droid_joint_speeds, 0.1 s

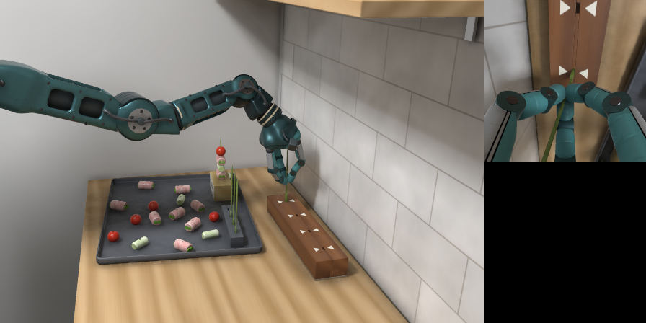R joints -16 60 43 -32 -63 -130, 742 135 111, 20 2 -98, -87 46 -17, 0, tips 0 -8 152, 7 4 152, -7 4 152. Torso joints 662. Base. Camera 355 -980 587, 22 91 -35, 97 -24 1

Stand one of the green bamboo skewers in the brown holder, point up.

[0.00, -0.01, -0.16, -0.05, 0.15, 0.11, 1.00, 0.000, 0.000, 0.000, 0.000, 0.000, 0.000, 0.000, 0.000, 0.000, 0.000, 0.000, 0.000, 0.00]
